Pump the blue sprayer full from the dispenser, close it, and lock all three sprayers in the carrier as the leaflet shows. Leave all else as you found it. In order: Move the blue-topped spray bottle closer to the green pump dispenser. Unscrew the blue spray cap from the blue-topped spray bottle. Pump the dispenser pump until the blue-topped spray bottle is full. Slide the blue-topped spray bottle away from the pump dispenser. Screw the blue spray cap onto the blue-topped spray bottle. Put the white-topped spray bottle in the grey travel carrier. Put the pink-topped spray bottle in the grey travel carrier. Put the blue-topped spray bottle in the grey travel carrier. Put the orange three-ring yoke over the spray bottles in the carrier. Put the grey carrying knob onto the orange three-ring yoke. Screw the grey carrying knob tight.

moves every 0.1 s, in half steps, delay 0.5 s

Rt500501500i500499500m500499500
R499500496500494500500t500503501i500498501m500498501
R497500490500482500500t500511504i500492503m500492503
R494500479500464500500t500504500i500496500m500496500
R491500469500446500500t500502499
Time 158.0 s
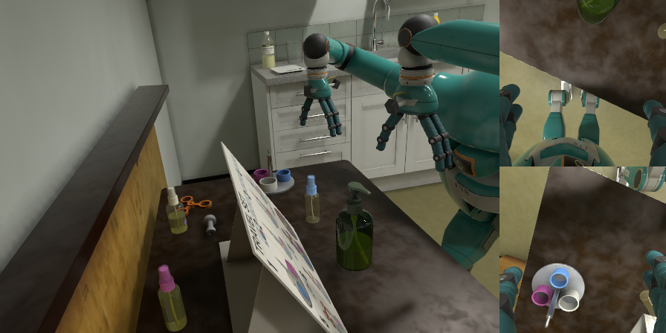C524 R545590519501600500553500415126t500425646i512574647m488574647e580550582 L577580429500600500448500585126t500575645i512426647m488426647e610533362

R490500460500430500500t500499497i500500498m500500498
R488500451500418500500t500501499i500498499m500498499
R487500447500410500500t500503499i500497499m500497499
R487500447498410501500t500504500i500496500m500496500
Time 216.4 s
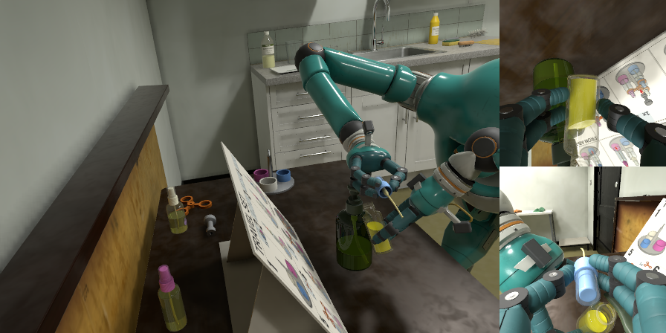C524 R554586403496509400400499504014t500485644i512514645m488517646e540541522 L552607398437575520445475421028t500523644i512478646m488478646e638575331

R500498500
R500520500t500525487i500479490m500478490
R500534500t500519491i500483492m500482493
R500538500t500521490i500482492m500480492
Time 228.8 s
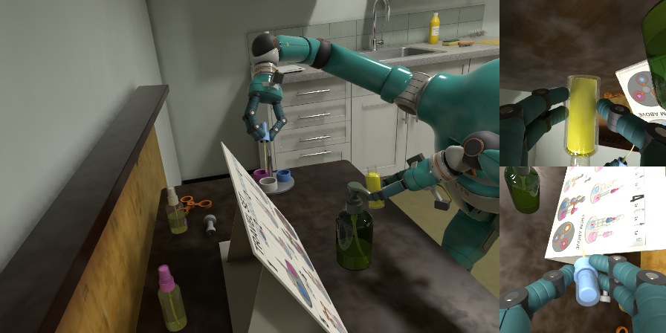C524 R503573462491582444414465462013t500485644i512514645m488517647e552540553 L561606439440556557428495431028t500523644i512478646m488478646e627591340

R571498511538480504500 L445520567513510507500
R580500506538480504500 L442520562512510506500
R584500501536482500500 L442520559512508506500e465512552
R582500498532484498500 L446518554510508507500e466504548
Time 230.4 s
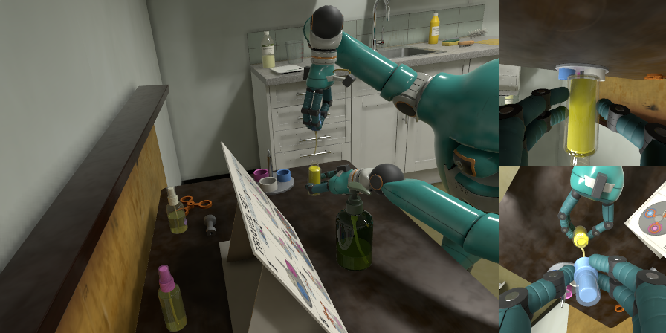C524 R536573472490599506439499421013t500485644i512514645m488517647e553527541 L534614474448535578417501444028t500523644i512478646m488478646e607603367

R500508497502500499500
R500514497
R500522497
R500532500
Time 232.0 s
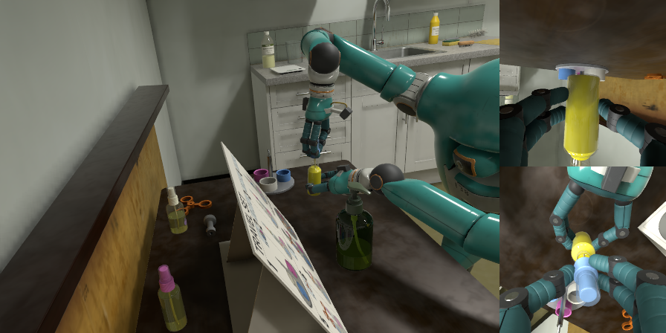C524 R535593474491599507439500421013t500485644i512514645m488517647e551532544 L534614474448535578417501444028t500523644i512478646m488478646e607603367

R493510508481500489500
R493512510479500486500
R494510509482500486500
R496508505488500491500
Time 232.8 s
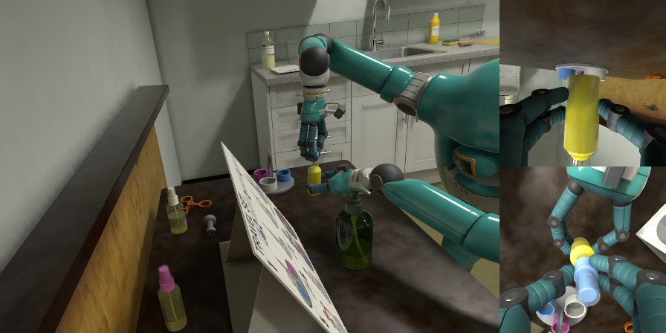C524 R534595475500600493439495421013t500485644i512514645m488517647e552538551 L534614474448535578417501444028t500523644i512478646m488478646e607603367

R504502492
R506502491501500502500
R506502491505500504500
R505502494510500507500
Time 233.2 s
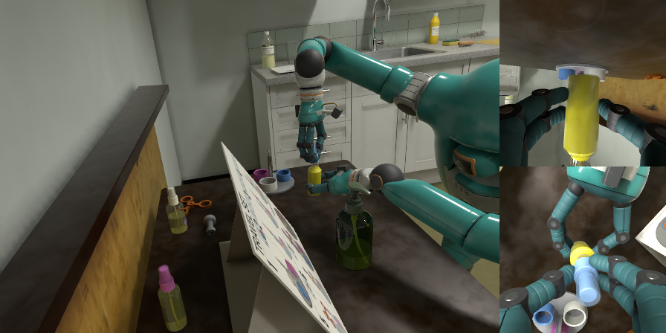C524 R535596475502600491439494421013t500485644i512514645m488517647e552539552 L534615474448535578417501444028t500523644i512478646m488478646e607603367

R502504496516500511500
R500504500516500511500
R498504501516500511500
R498502504510500507500
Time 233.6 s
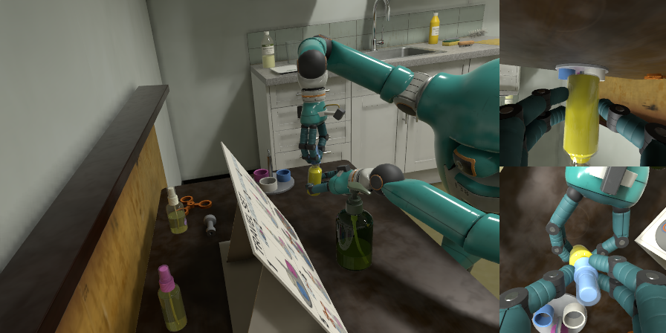C524 R536596473500600493439495421013t500485644i512514645m488517647e552537550 L534615474448535578417501444028t500523644i512478646m488478646e607603367

R498502504505500504500
R498502504
hold
hold
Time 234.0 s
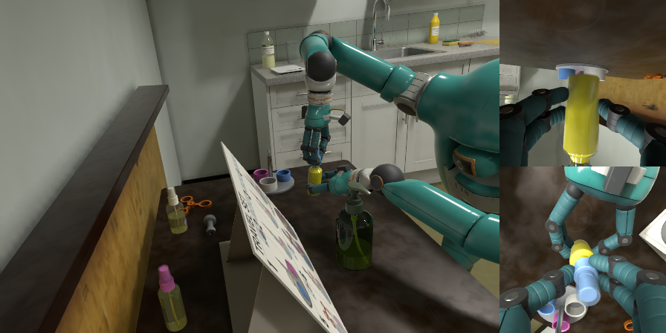C524 R535597474493600505439499421013t500485644i512514645m488517647e551533544 L534614474448535578417501444028t500523644i512478646m488478646e607603367

hold
R500506500
R500510500500508500500
R499508498498546504500
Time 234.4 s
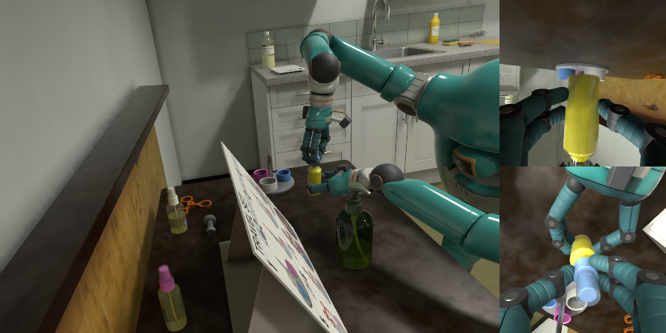C524 R535597474491599507439500421013t500485644i512514645m488517647e550533543 L534614474448535578417501444028t500523644i512478646m488477646e607603367

R500504497498586507500e495494486
R500502497496606508500t500525487i500480491m500477490 L500498500501500502500
R499504498495610506500t500526486i500479490 Lt500469485i500524490m500525490
R500504497495608506500t500527485i500478489m500476489
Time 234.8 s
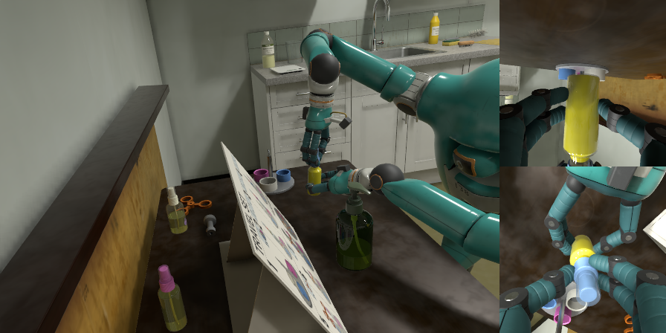C524 R535598474491599507437500422013t500485644i512514645m488517647e550533543 L534615474448535578417501444028t500523644i512478646m488477646e606603367

R499502498496608508500
R499502498496608508500
R499502498493610508500e501498494
R497502500493612508500
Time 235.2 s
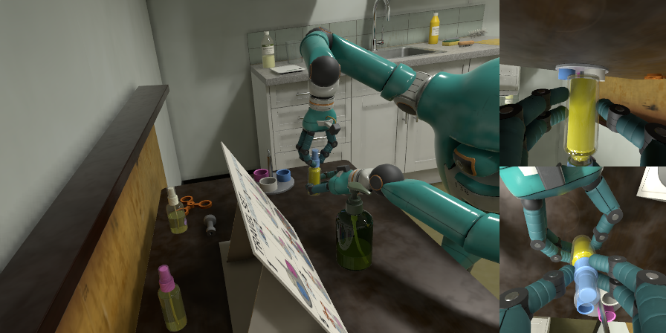C524 R535599474493599511402495482013t500485644i512514645m488517647e550531540 L534615474448535578417501444028t500523644i512478646m488477646e607603367

R497502500495610506500
R497502500495610506500
R497502500495610506500e501500504
R498502501495610506500
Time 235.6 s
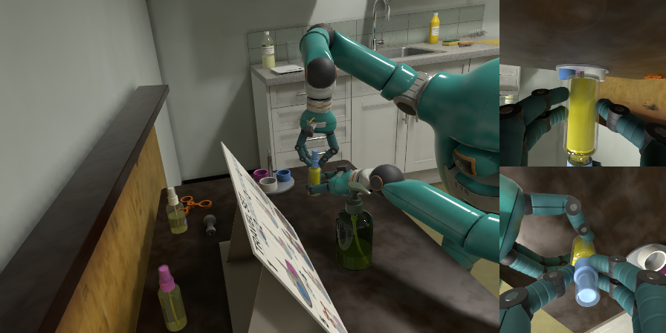C524 R535599473497599513420490559013t500485644i512514645m488517647e550529538 L534615474448535578417501444028t500523644i512478646m488477646e607603367

R498502501495610506500
R500502503493610508500
R500502503493610508500
R500502503495610506500e505504516
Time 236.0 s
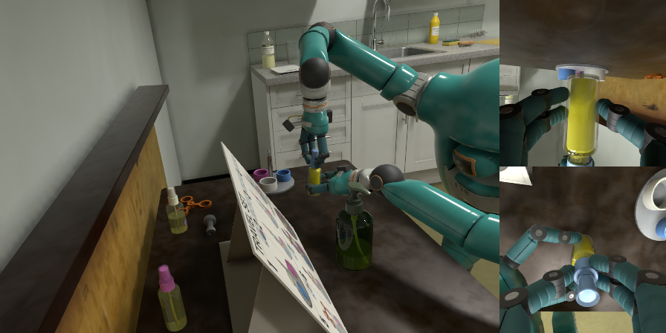C524 R534599473501599511489489599013t500485644i512514645m488517647e551528538 L534615474447535578417501444028t500523644i512478646m488477646e607603367

R500502503495608506500
R500502503494610509500
R500502503494610509500
R500502503493610508500e507502512
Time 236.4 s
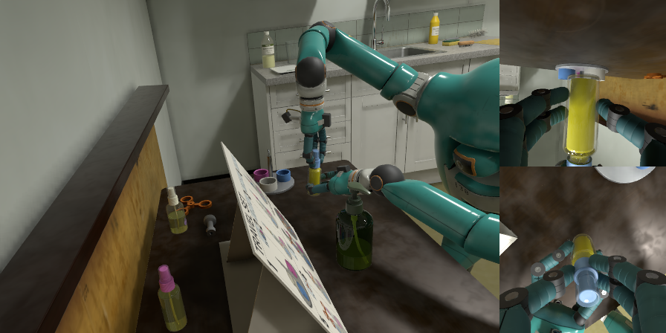C524 R534599474503600506565494576013t500485644i512514645m488517647e552527540 L534615474447535578417501444028t500523644i512478646m488477646e607603367

R501502502493610508500
R501500502495610506500
R501500502495610506500
R503502500494610509500e506492501
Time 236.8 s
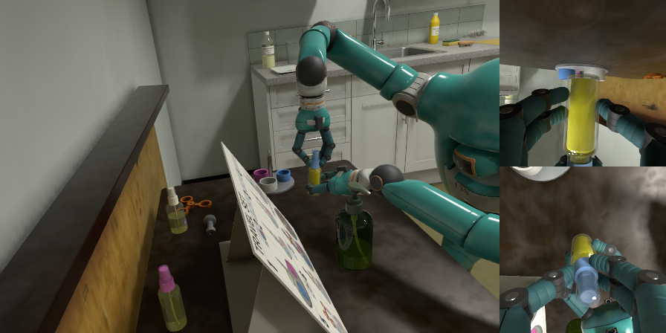C524 R534599474500600502600500505013t500485644i512514645m488517647e554527543 L534615474447535578417501444028t500523644i512478646m488477646e607603367

R503502500494602509500t500521490i500483493m500481492
R501502502496566505500t500507497i500494498m500493498
R500500500t500499500i500501500m500501500
Rt500498500i500502500m500502500
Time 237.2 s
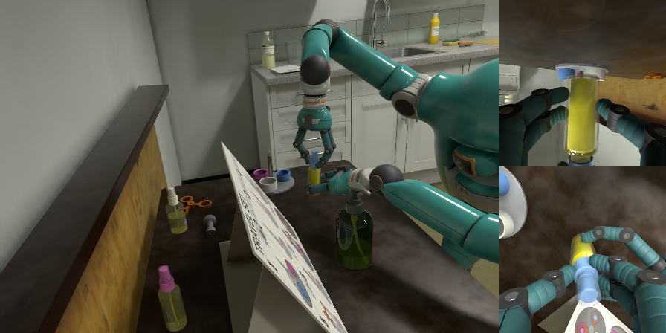C524 R534599475496600501572504430013t500485644i512514645m488517647e556526544 L534615474447535578417501444028t500523644i512478646m488477646e607603367

Rt500497500i500503500m500503500
Rt500497500i500504500m500504500
Rt500494501i500507501m500506500
Ri500508501
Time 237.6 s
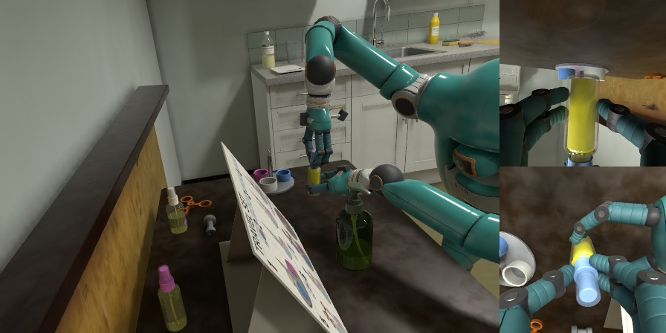C524 R534599475493600502530504405016t500484644i512515645m488518647e556524544 L534615474448535578417501444028t500523644i512478646m488477646e607603367

Rt500496501i500507501m500502500
Ri500502501
R500500500500494500500t500498500
R500500500502456496500
